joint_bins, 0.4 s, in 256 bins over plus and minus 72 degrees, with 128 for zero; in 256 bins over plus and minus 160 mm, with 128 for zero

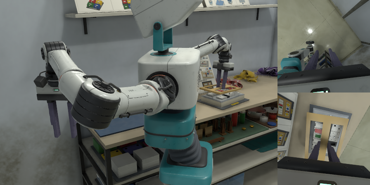R joints 71 131 -116 40 -47 80 27, -181 -759 103, 5 6 -100, -80 60 -1, 30. L joints 141 74 -116 122 -66 102 145, 330 329 256, 0 -1 -100, 99 12 0, 44. Torso joints 393. Base. Camera -105 1020 634, 25 -92 -31, -97 -25 -4

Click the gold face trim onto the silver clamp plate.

142 120 119 107 127 133 122 0 128 128 128 128 128 128 128 88 128 128 128 128
